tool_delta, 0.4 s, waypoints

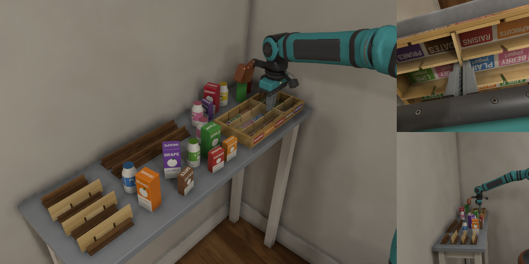R 256 640 1047, 0 100 0, -68 0 -73, 3. Camera 685, 0 58 81, 100 0 0

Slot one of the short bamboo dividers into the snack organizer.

R500500502500500500515
